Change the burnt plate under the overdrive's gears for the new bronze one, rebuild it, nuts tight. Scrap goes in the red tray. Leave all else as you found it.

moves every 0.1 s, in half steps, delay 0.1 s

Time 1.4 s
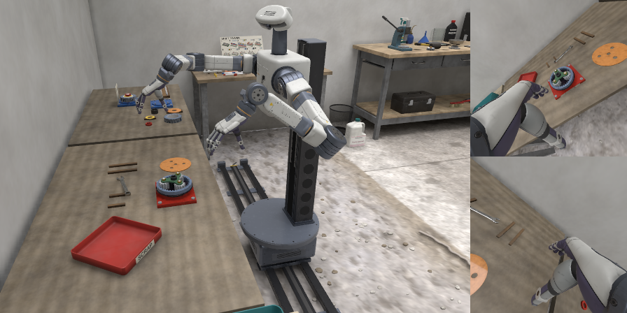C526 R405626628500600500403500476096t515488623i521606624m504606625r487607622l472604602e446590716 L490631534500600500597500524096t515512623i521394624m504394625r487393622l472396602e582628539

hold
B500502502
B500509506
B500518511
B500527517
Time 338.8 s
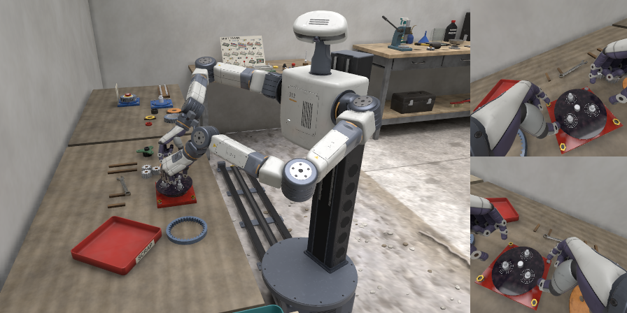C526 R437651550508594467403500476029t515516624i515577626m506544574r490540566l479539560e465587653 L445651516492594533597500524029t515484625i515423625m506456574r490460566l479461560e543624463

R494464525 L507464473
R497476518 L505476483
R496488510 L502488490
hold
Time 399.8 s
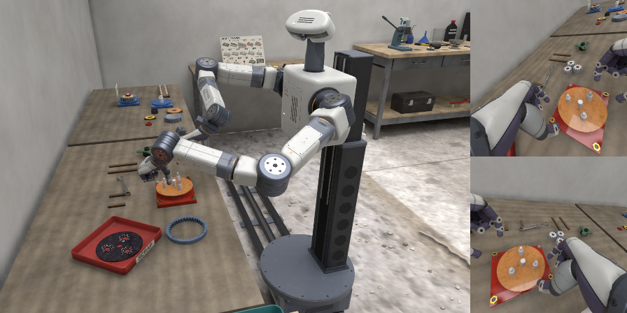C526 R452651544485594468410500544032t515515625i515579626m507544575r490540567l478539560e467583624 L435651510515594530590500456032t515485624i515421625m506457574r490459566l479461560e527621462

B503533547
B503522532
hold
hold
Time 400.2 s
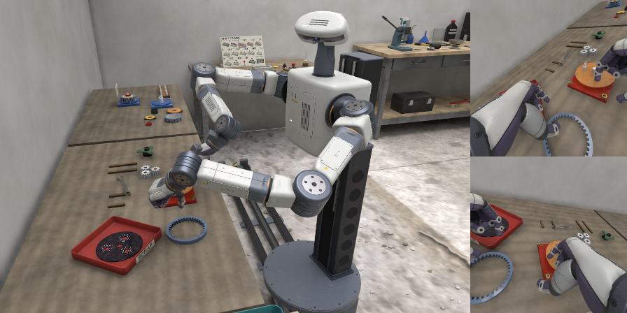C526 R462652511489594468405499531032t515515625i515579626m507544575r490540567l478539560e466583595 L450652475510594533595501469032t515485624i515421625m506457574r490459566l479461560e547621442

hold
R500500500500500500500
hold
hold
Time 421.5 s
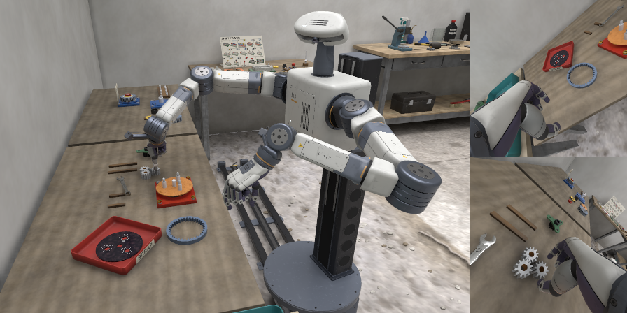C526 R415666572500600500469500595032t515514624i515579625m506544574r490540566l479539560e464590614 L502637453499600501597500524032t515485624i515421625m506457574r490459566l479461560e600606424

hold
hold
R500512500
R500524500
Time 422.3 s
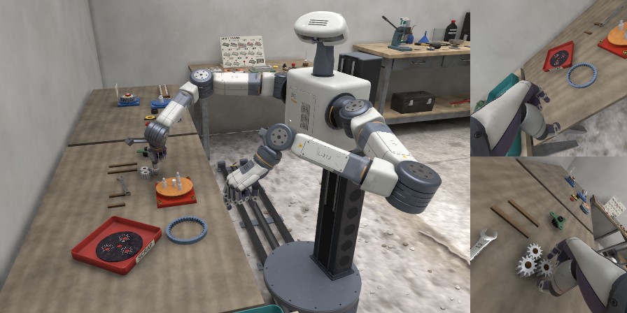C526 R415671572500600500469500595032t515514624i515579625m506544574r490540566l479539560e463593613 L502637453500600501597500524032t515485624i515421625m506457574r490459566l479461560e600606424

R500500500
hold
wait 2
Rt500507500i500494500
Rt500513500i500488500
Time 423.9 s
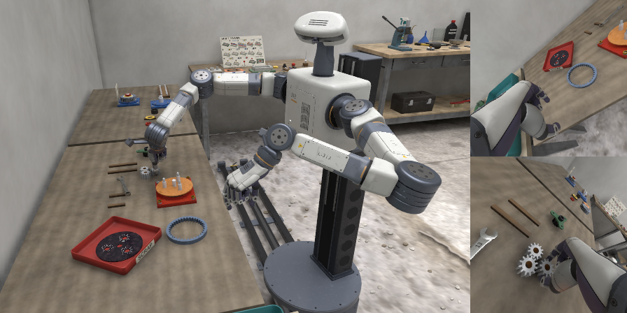C526 R415672572500600500469500595019t515523624i515571625m506544569r490540561l479539555e463593613 L502637453500600501597500524032t515485624i515421625m506457574r490459566l479461560e600606424

R500498500
R500490500m500500497r500501498l500501499
R500478500
R500466500
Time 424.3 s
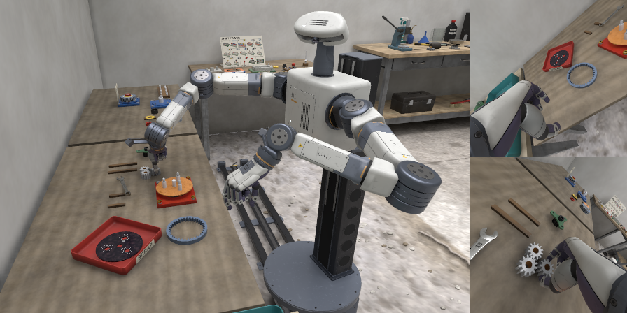C526 R415671572500600500469500595019t515523624i515571625m506544565r491540558l479540553e463593613 L502637453500600501597500524032t515485624i515421625m506457574r490459566l479461560e600606424

R500458500500496500500m500501499r499501499l500501499
R500444500500484500500t501508498i501492498
R503434496500470500500t501510498i501490498r499501499
R522432477500452500500t501512497i501488497r500502499
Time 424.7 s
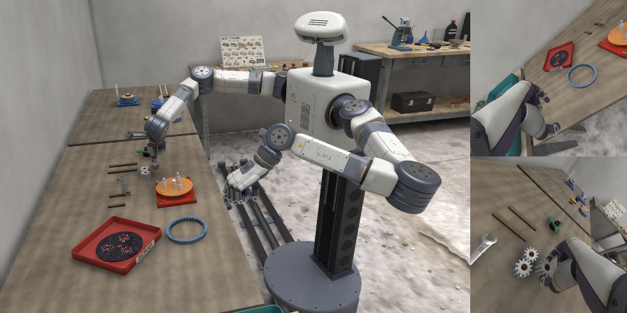C526 R415663572500600500465500594019t515523624i515570625m506544563r490541557l478541552e464589615 L502637453500600501597500524032t515485624i515421625m506457574r490459566l479461560e600606424

R547440453500438500500t501514497i501487497l500500499
R569460431500434500500t501515496i501485496
R579480418500436500500t501517496i502484496m500501499
R582494415500440498500
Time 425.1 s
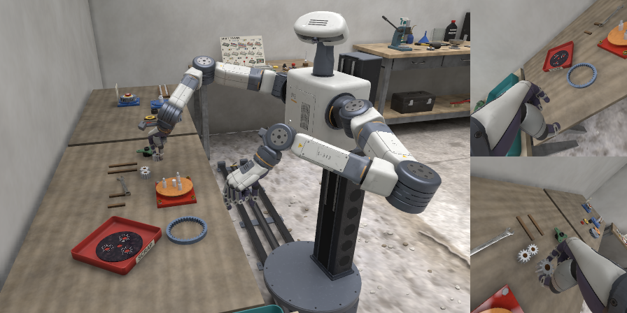C526 R422652564500600500433500574018t515524624i515570625m506545563r490543556l478542551e465580621 L502637454500600501597500524032t515485624i515421625m506457574r490459566l479461560e600606424

R580496414500442500500e500484474
R574496421498446500500t501516496e501484472
R564498436498456500500
R542504456500470498500
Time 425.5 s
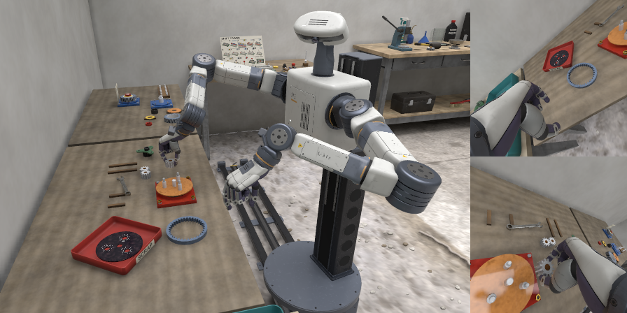C526 R438651548500600500409500542018t515525624i515570625m506545562r490543556l478541551e465577616 L502637453500600501597500524032t515485624i515421625m506457574r490459566l479461560e600606424

R520512479500484498500
R505512493
hold
hold
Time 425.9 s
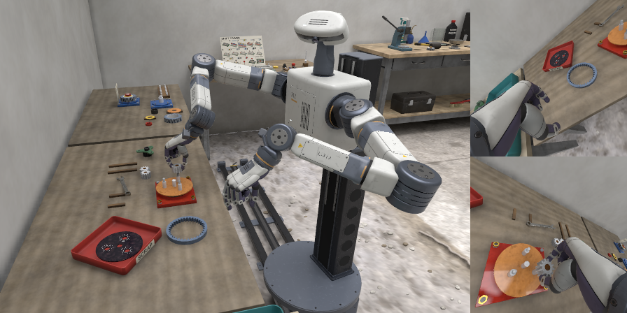C526 R444652542500600500404500528018t515525624i515570625m506545562r490543556l478541551e465577613 L502637453500600501597500524032t515485624i515421625m506457574r490459566l479461560e600606424

hold
hold
R500506498500500502500
R500514498502500502500
R502522498502500502500
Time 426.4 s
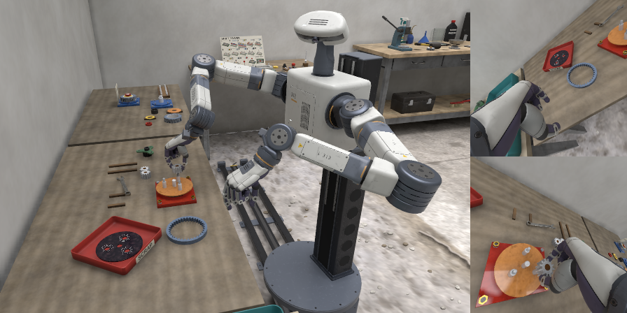C526 R444653542500600500404500528018t515525624i515570625m506545562r490543556l478541551e465577613 L502637453500600501597500524032t515485624i515421625m506457574r490459566l479461560e600606424

R500522500
R500520500
R500520500
R500522500
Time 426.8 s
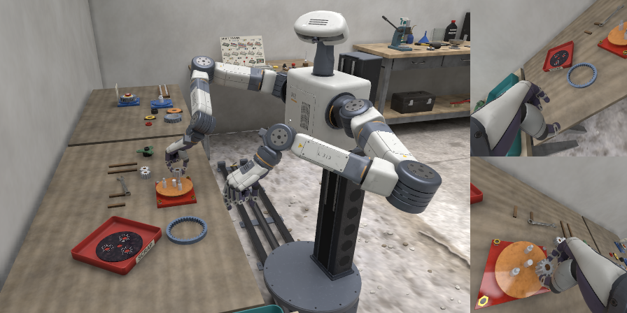C526 R444657541499600501404499528018t515525624i515570625m506545562r490543556l478541551e465580612 L502637453500600501597500524032t515485624i515421625m506457574r490459566l479461560e600606424

R500526500
R500524500
R500518500
R500510500
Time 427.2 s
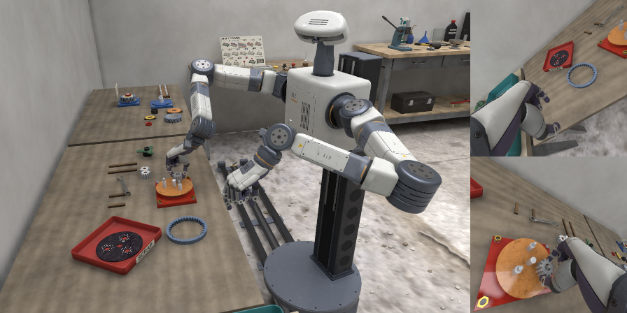C526 R444662542499600501404499528018t515525624i515570625m506545562r490543556l478541551e464582611 L502637453500600501597500524032t515485624i515421625m506457574r490459566l479461560e600606424

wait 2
Rt501512497i502487497
Rt500504499i500496499
Rt500499500i500501500
Rt500497500i500503500
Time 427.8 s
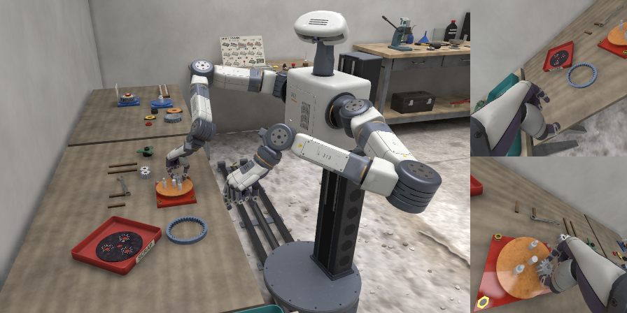C526 R444663542499600501404499528019t514524624i515571625m506545562r490543556l478541551e464583611 L502637453500600501597500524032t515485624i515421625m506457574r490459566l479461560e600606424

Rt500495500i500505500
Rt500490500i500509500m500499505r500498503l501499504
Rt500492500i500506500m500499506r500499503l500499503
Rt500496500m500500506r500498507l501498506
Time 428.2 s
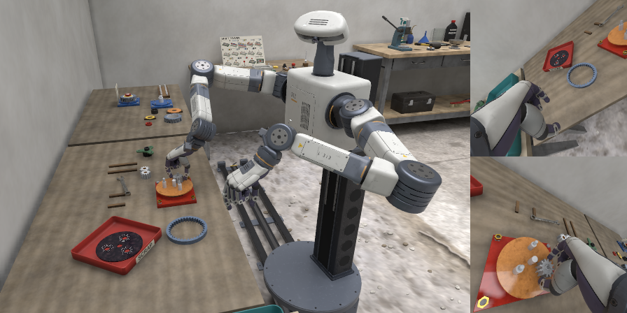C526 R444663542499600501404499528030t514516624i515578625m506545565r490542558l478541553e464583611 L502637453500600501597500524032t515485624i515421625m506457574r490459566l479461560e600606424

Rm500500506r500500504l500499503
Rt501500500m500499505r500500504l500500503
R500498500m500499504r500500502l500500502
R500488500r500500502l501499502
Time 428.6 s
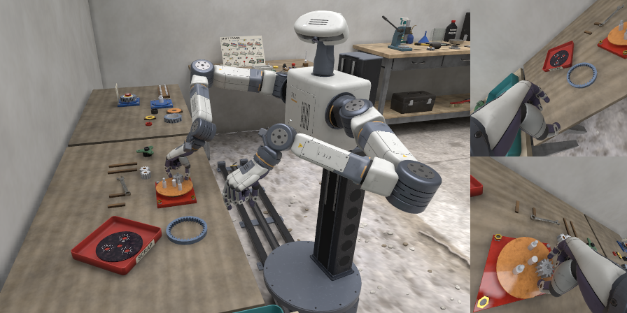C526 R444663542499600501404499528033t515514624i515580625m506544572r490541563l478540557e464583611 L502637453500600501597500524032t515485624i515421625m506457574r490459566l479461560e600606424

R498472502m500500501l501500501
R486452510500496500500r500499501l501500501
R468444521500490500500r500499501
R436458540500482500500l500500501
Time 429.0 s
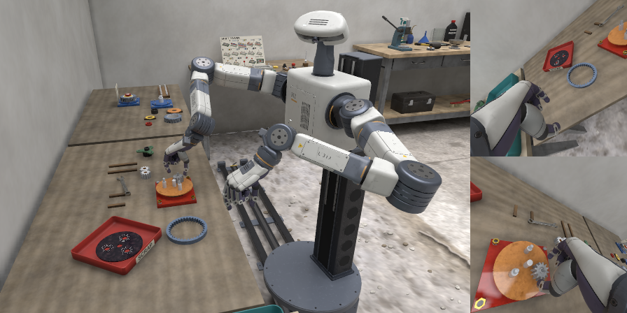C526 R442657543499600501404499526033t515514624i515580625m506544574r490541565l479539559e465580613 L502637453499600501597500524032t515485624i515421625m506457574r490459566l479461560e600606424

R409482557500474500500r500500501
R393500569500470498500
R388502572500468500500
R391504569498468500500
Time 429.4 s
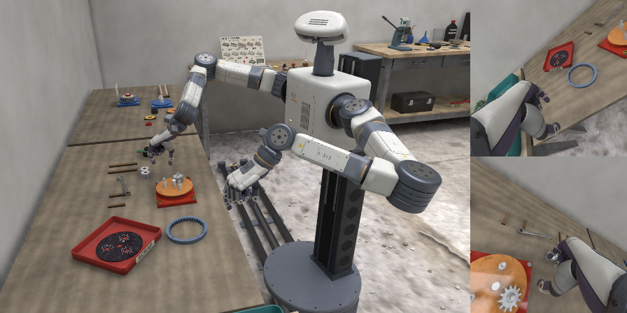C526 R424653554500600501400500509033t515514624i515580625m506544574r490540566l479539560e466579627 L502637453499600501597500524032t515485624i515421625m506457574r490459566l479461560e600606424

R402510562498468500500e513512553
R429538545500470500500
R461562524500474502500
R486566508500482500500
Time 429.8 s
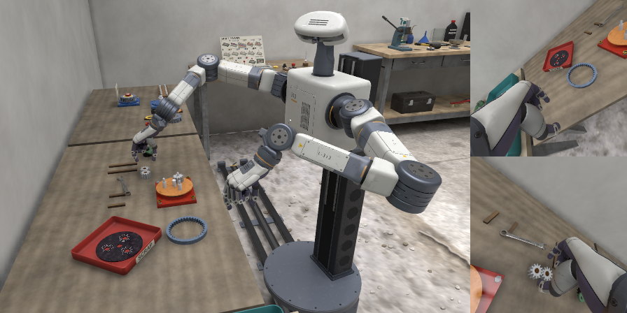C526 R407657565500600500401500488033t515514624i515580625m506544574r490540566l479539560e469582638 L502637454499600501597500524032t515485624i515421625m506457574r490459566l479461560e600606424

R496546501498488500500
R500522498
hold
hold
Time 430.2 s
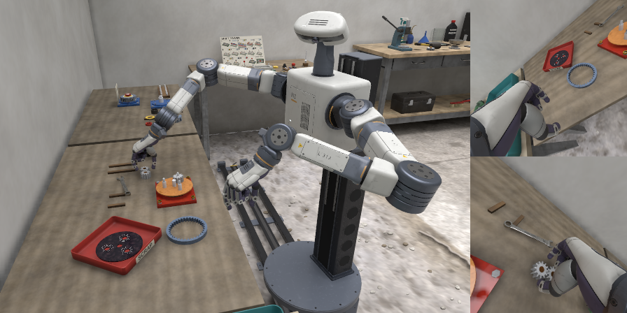C526 R406666565500600500402500481033t515514624i515580625m506544574r490540566l479539560e468587638 L502637453500600501597500524032t515485624i515421625m506457574r490459566l479461560e600606424

R500500500
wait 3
R500512500
R500524498502500500500
R500532498
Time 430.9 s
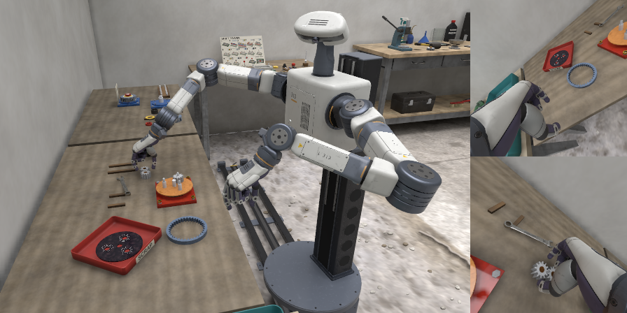C526 R406666565500600499402500481033t515514624i515580625m506544574r490540566l479539560e468587638 L502637453499600501597500524032t515485624i515421625m506457574r490459566l479461560e600606424

R500530500
R500520502
hold
hold
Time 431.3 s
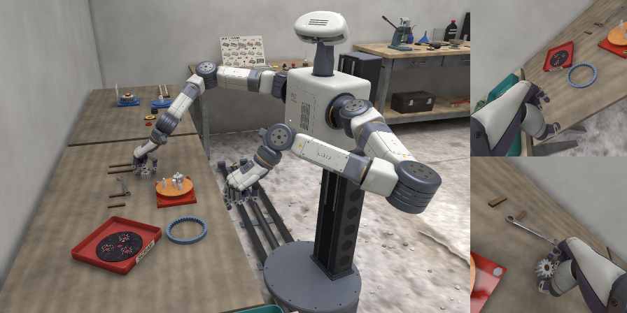C526 R406672565500600500402500481033t515514624i515580625m506544574r490540566l479539560e467590637 L502637453500600501597500524032t515485624i515421625m506457574r490459566l479461560e600606424

hold
Rt500512500i500488500
hold
Rt500511500i500488500
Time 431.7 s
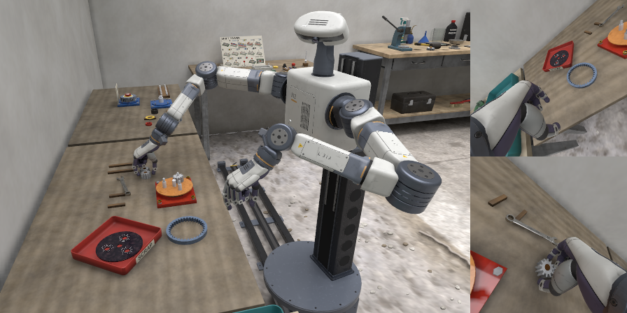C526 R406672565500600500402500481024t515520624i515574625m506544574r490540566l479539560e467590637 L502637453500600501597500524032t515485624i515421625m506457574r490459566l479461560e600606424

Rt500499500i500499500
R500500500t500505499i501493499m500500499r500500499l500500499
Rt501512497i502487496m500500497r500500497l501500497
Rt501516496i502483495
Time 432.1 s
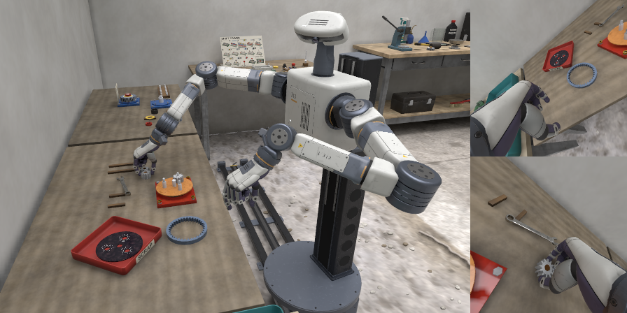C526 R406672565500600500402500481020t515522624i515570626m506544573r490540566l478539559e467590637 L502637453500600501597500524032t515485624i515421625m506457574r490459566l479461560e600606424

Rt501510498i502490498m500500497r500500497
Rt500505499i501495499m500500497r500500497l501500497
Rm500500497
Rm500500497r500500497
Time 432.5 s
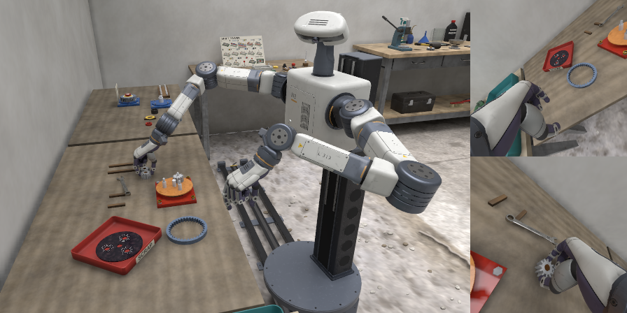C526 R406672565500600500402500481019t515523624i516570625m506544569r490540562l479539555e467590637 L502637453500600501597500524032t515485624i515421625m506457574r490459566l479461560e600606424

Rm500500497r500500497l500500498
hold
Rm500500497r500501498l500501498
R500494500
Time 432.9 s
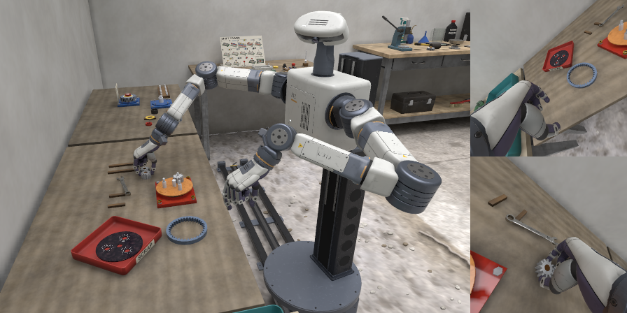C526 R406672565500600500402500481019t515522624i516570625m506544566r491540559l479539553e467590637 L502637453500600501597500524032t515485624i515421625m506457574r490459566l479461560e600606424

R500484500
R500470500t501506499m500501499r499501499l500501499
R500462500
R500450498498510500500t501507499r499501499
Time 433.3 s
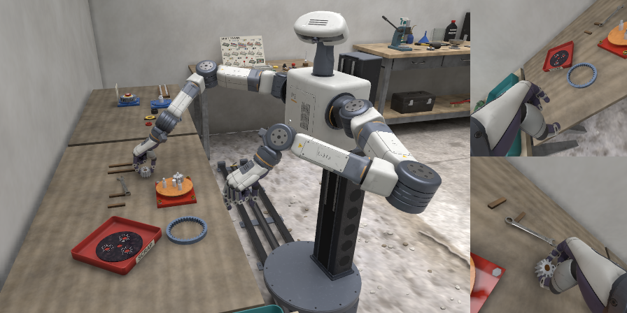C526 R406668565500600500402500481020t515522624i515570625m506544563r490541557l479541552e468588637 L502637453500600501597500524032t515485624i515421625m506457574r490459566l479461560e600606424

R500436498500524500500t501509498i501492498r500501499
R513430484500542500500t501510498i501490498e497458471
R534434457500558500500t501512497i501489497r500501499e488458437
R553452430500566500500t501513497i501487497l500501500
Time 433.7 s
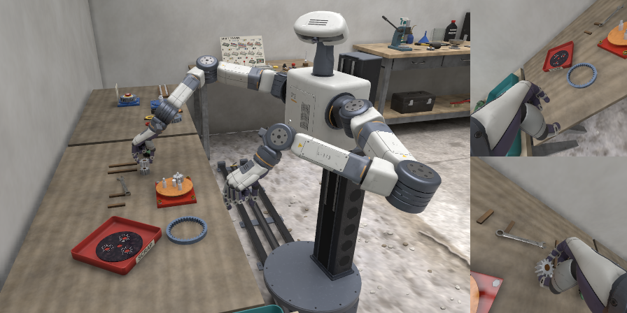C526 R408656563500600500400500501019t516523624i515569625m506545563r490542556l479541551e468583636 L502637454500600500597500524032t515485624i515421625m506457574r490459566l479461560e600606424

R566472410502568500500t501515496i502485496
R573490405502564500500
R575498403500562500500t501514497
R570498409500558500500m500500499
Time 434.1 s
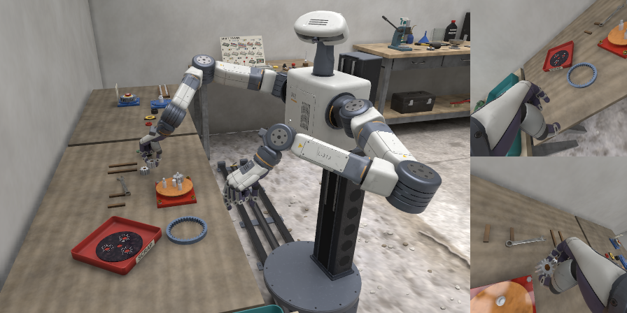C526 R420651547499600500410499544018t516524624i515569625m506545563r490543556l478542551e465579616 L502637453500600501597500524032t515485624i515421625m506457574r490459566l479461560e600606424

R563496419500552498500
R547502439500540498500
R528510464500524500500
R513514486
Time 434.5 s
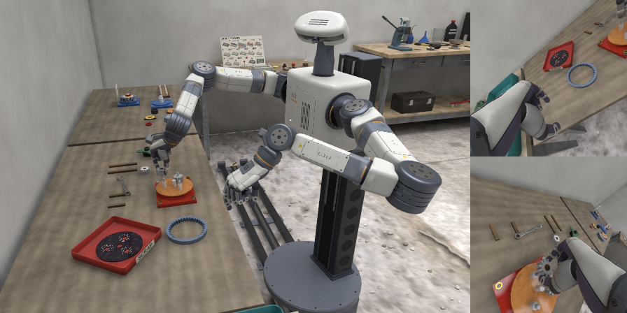C526 R432651532500600500429500571018t516524624i516569625m506545562r490543556l478542551e466581594 L502637453500600501597500524032t515485624i515421625m506457574r490459566l479461560e600606424

R503506496500502500500
hold
hold
hold
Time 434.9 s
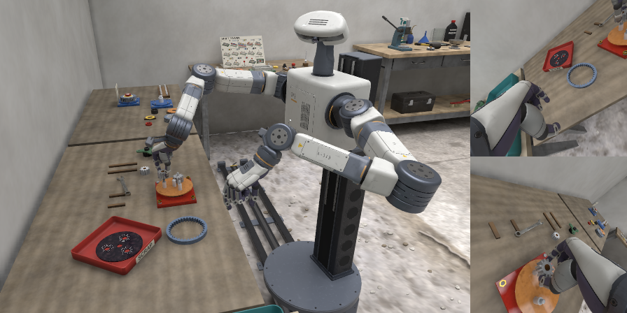C526 R432652531500600500431500572018t516524624i516569625m506545562r490543556l478542551e467583591 L502637454500600501597500524032t515485624i515421625m506457574r490459566l479461560e600606424

R500500500
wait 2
R500506500
R500514500502500498500
R500520500
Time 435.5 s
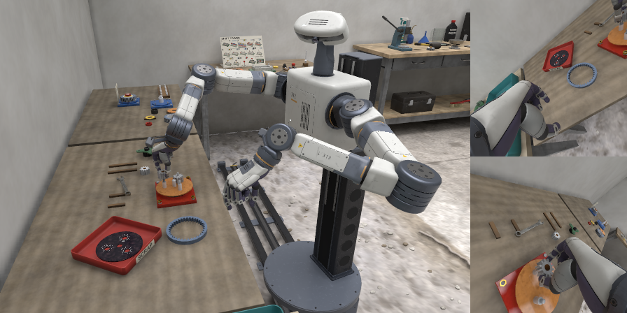C526 R432653531500600500431500572018t516524624i516569625m506545562r490543556l478542551e467583591 L502637453500600501597500524032t515485624i515421625m506457574r490459566l479461560e600606424

R500522500
R500522500
R500520500
R500522500
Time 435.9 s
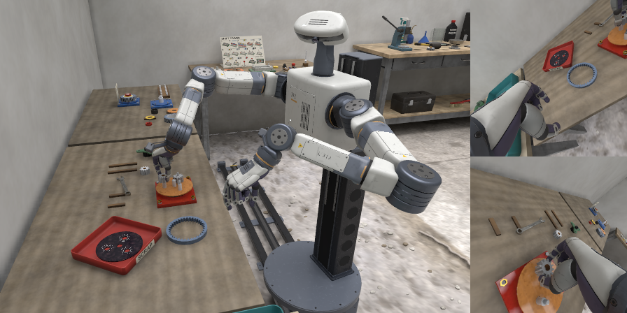C526 R432657531500600501431500572018t516524624i516569625m506545562r490543556l478542551e467585590 L502637453500600501597500524032t515485624i515421625m506457574r490459566l479461560e600606424

R500526500
R500524500
R500516500
R500508500
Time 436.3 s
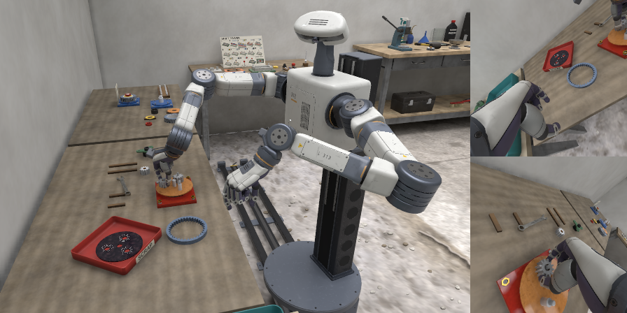C526 R432662531501600501431500572018t516524624i516569625m506545562r490543556l478542551e467588589 L502637453500600501597500524032t515485624i515421625m506457574r490459566l479461560e600606424

hold
hold
hold
R500500500t501507499i501493499
Rt499500500i500499500
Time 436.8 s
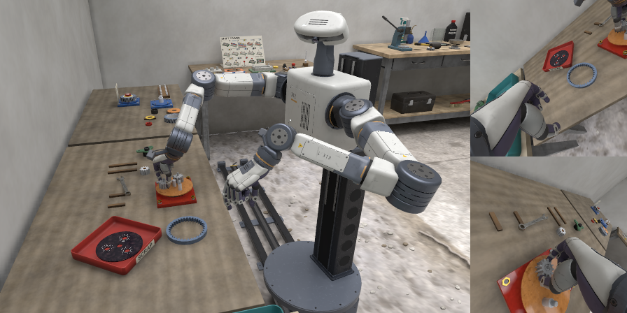C526 R432663531500600501431500572018t516524624i516569625m506545562r490543556l478542551e467589589 L502637453500600501597500524032t515485624i515421625m506457574r490459566l479461560e600606424

Rt500498500i500502500
Rt500496500i500504500
Rt500492500i500508500m500499503r500499502l500499501
Rt500492500i500509500m500499507r500498504l501498505
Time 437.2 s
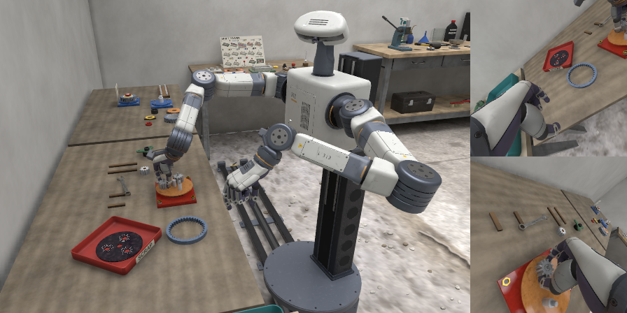C526 R432663531500600501431500572024t515520624i515573625m506545562r490543556l478542551e466589589 L502637453500600501597500524032t515485624i515421625m506457574r490459566l479461560e600606424

Rt500495500i500505500m500499509r500499503l500499503
Rr500499506l501498503
Rm500500505l501498503
Rr500499505
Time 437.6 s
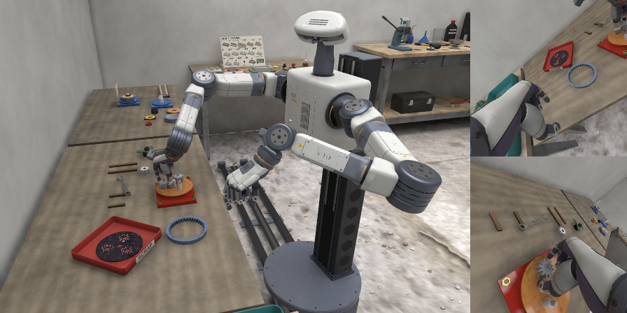C526 R432663531500600501431500572032t515514624i515579625m506543572r490541562l479540555e467589589 L502637453500600501597500524032t515485624i515421625m506457574r490459566l479461560e600606424

R500494500r500500502l500500502
R500482500r500500502l500500502
R497464506500496500500
R489446514500490500500l500500501
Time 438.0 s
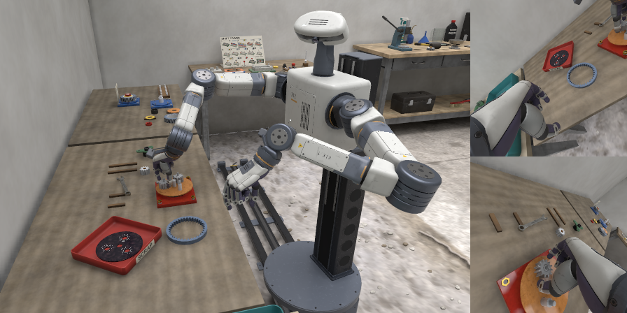C526 R432661531500600501431500572033t515514624i515579625m506543574r490540565l479539559e467588589 L502637453500600501597500524032t515485624i515421625m506457574r490459566l479461560e600606424

R473446538500478500500
R452468569498462500500
R437492593498452500500
R430500604500446500500
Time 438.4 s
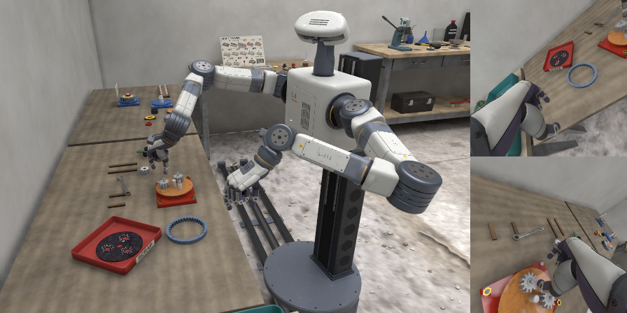C526 R426653540500600501418500558033t515514624i515579625m506543574r490540566l478539559e465581600 L502637453499600501597500524032t515485624i515421625m506457574r490459566l479461560e600606424

R431502604500444500500
R430500602500444500500e517492629
R432504600498444500500
R435506596498444500500
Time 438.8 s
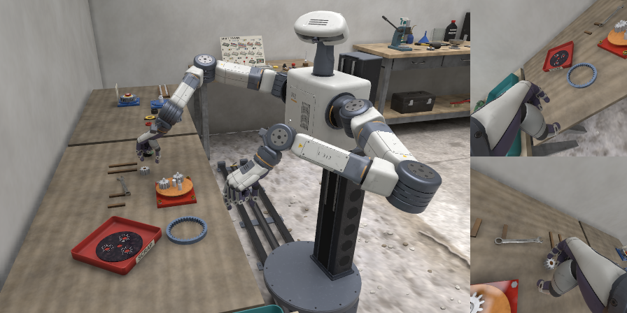C526 R412653560500600501403500524033t515514624i515579625m506543574r490540566l478539559e466580625 L502637453499600501597500524032t515485624i515421625m506457574r490459566l479461560e600606424

R448528578500446500500
R468554547500450502500
R489566516500462502500
R497552504500474502500
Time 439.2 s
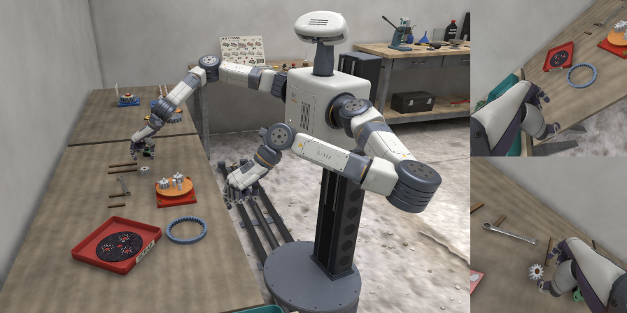C526 R403660574500600500401500488033t515514624i515579625m506543574r490540566l478539559e470584642 L502637454499600501597500524032t515485624i515421625m506457574r490459566l479461560e600606424

R500530498500486500500
hold
hold
hold
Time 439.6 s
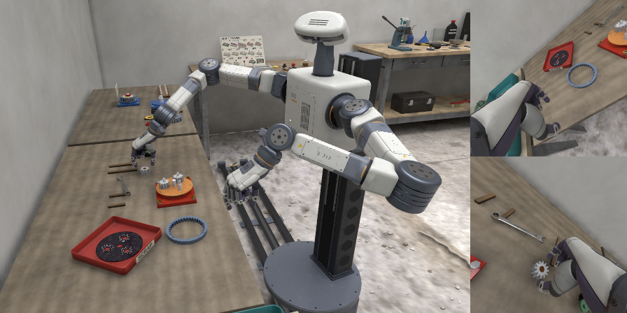C526 R403666574500600500402500479033t515514624i515579625m506543574r490540566l478539559e470587644 L502637453499600501597500524032t515485624i515421625m506457574r490459566l479461560e600606424

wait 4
R500512500
R500524498498498500500
R500532500
R500530500
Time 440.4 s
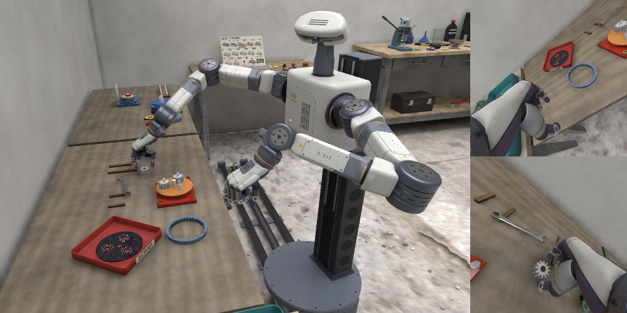C526 R403668573500600500402500479033t515514624i515579625m506543574r490540566l478539559e470588643 L502637453499600501597500524032t515485624i515421625m506457574r490459566l479461560e600606424

R500518500
hold
hold
hold
